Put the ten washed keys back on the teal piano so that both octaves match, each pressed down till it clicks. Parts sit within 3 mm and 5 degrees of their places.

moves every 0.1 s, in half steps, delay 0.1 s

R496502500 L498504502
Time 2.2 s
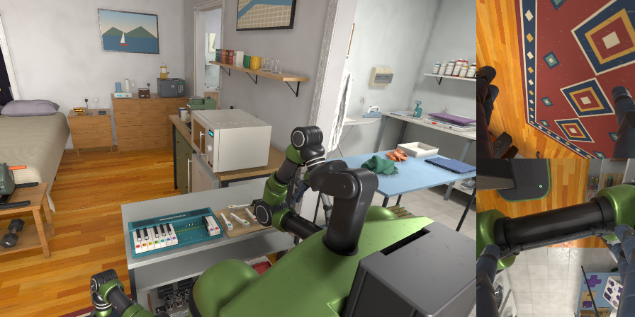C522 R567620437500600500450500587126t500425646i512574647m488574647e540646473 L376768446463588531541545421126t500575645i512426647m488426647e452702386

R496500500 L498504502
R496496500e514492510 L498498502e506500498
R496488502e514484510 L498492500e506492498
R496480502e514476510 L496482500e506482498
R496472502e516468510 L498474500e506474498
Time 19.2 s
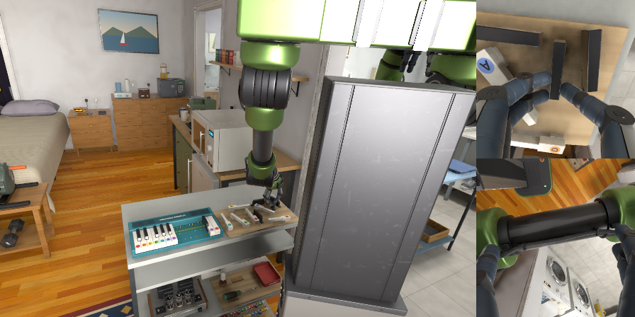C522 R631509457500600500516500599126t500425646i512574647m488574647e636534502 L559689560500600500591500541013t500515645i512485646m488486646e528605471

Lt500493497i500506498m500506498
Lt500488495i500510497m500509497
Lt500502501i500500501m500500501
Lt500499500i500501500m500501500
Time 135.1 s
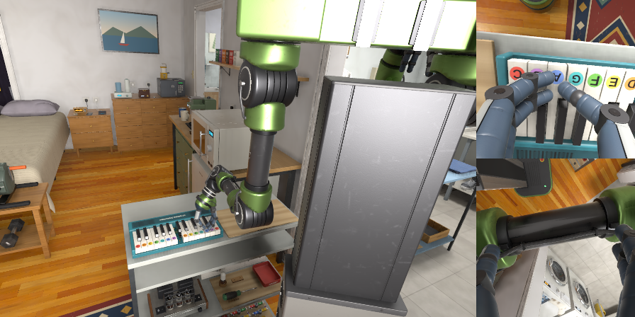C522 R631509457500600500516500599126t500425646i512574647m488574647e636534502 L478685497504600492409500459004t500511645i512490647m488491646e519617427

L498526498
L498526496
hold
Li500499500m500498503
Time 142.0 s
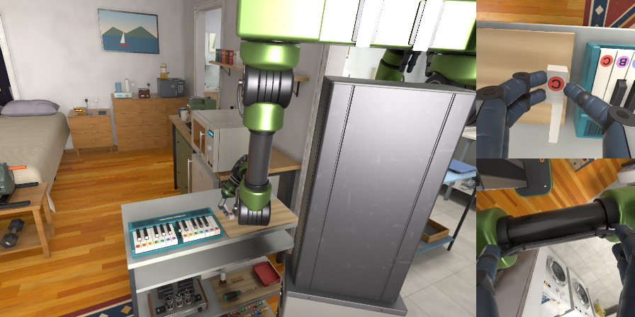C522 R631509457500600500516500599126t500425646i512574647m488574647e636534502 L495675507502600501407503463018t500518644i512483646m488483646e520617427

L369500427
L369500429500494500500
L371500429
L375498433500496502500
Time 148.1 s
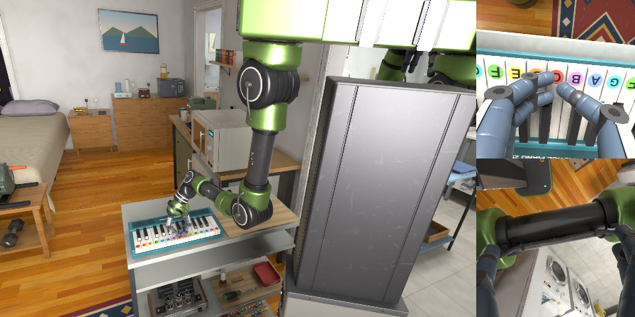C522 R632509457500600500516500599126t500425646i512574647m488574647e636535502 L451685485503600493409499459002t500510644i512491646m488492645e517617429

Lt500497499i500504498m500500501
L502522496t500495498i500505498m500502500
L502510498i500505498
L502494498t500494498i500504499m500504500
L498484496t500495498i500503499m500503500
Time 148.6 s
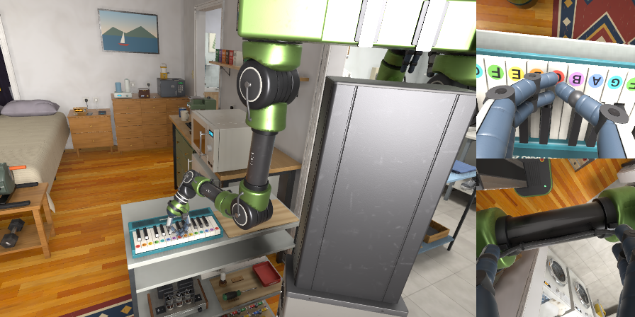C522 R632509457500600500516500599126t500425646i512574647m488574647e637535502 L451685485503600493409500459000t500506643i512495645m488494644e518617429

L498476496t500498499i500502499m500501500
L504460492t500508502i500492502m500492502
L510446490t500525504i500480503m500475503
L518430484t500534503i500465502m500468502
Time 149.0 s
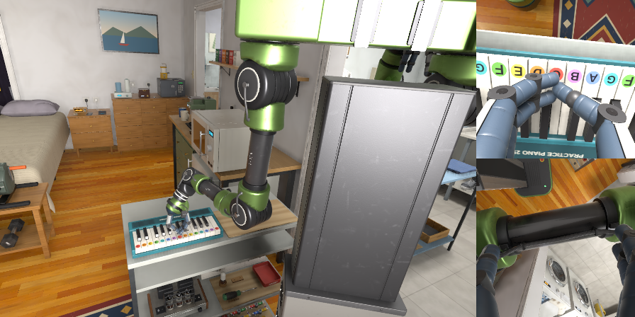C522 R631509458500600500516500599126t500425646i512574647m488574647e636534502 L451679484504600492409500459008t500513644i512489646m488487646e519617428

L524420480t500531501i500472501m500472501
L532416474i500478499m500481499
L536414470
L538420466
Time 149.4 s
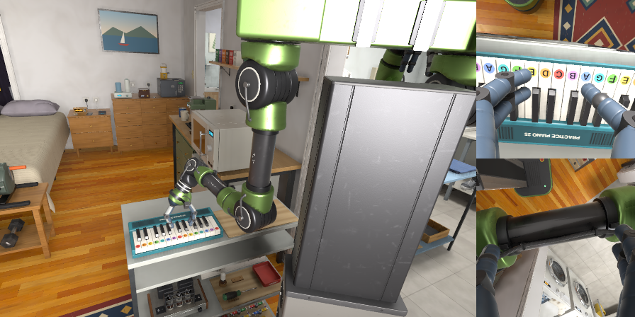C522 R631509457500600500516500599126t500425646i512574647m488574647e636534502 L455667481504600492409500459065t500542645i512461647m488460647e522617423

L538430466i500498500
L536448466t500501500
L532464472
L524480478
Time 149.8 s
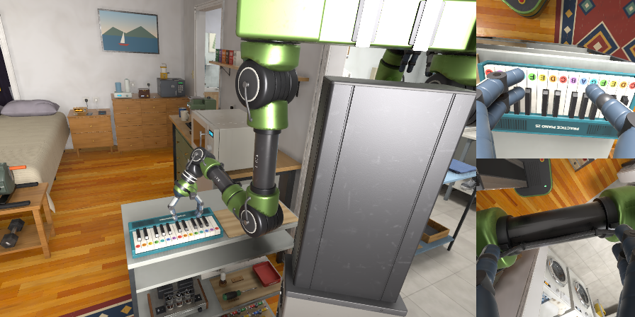C522 R631509457500600500516500599126t500425646i512574647m488574647e636534502 L462656476504600492409500459070t500544645i512457647m488457646e526616418

L516492486
L508498490
hold
hold
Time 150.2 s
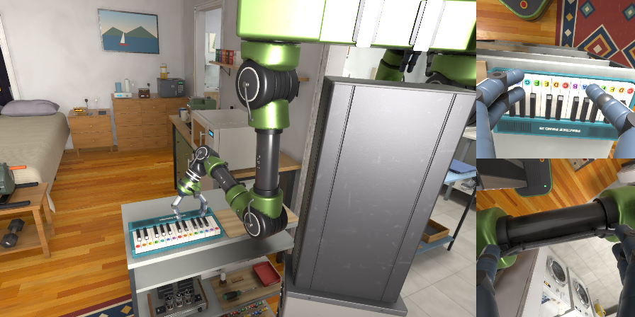C522 R631509457500600500516500599126t500425646i512574647m488574647e636534502 L465654473504600492409500459070t500544645i512457647m488457646e527616416

L500500498
hold
hold
hold
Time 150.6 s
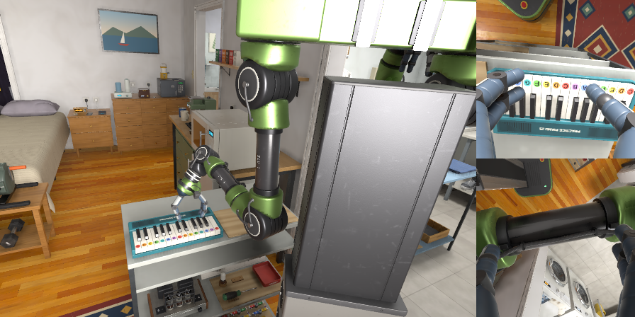C522 R631509457500600500516500599126t500425646i512574647m488574647e636534502 L464654473504600492409500459070t500544645i512457647m488457646e527616416

hold
hold
hold
hold
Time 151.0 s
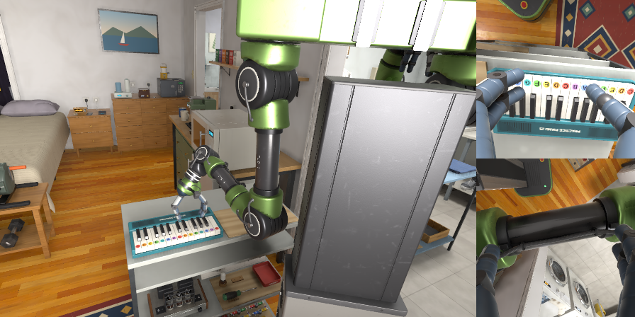C522 R631509457500600500516500599126t500425646i512574647m488574647e636534502 L464654473504600492409500459070t500544645i512457647m488457646e527616416

done
